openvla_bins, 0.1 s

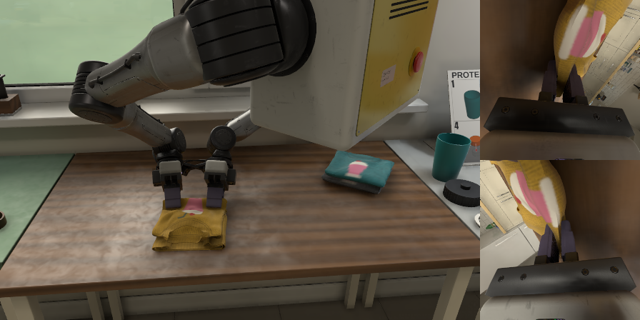R -65 113 1001, -8 93 -35, 8 35 93, 8. L -171 114 999, 13 93 -35, 10 -36 -93, 13. Base. Camera 584, -1 -89 -46

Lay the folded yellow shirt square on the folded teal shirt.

128 127 127 128 128 128 16 128 126 127 128 128 128 17 128 128 128
